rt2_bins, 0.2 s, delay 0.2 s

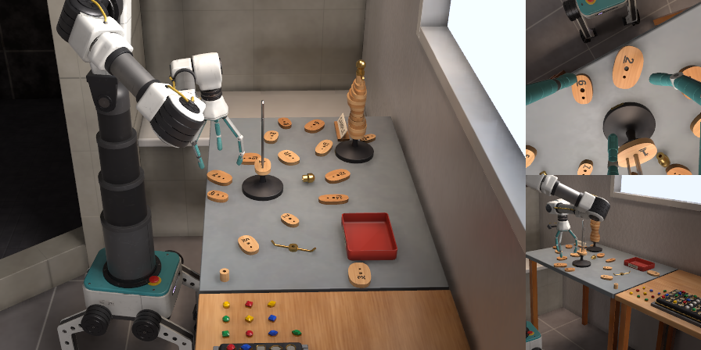R 329 -51 102, 9 2 -100, 74 66 8, 109, tips 0 -62 200, 53 30 200, -53 30 200. Base. Camera 719 -1942 1285, -12 83 -54, 99 14 0

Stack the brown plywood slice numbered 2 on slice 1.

0 126 130 117 127 131 142 95 128 128 128 128 128 128 128 128 128 128 128 128
